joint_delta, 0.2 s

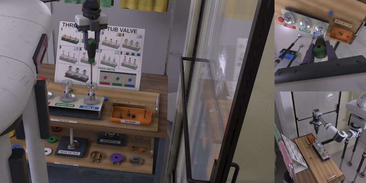R joints -15 111 71 103 64 103 -115, 570 -295 1160, 0 1 -100, 34 -94 -1, 31. Torso joints 670. Base. Camera -644 -339 1700, 85 -10 -52, -8 -99 7

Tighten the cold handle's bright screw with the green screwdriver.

R514462478503531532773491 B500500500
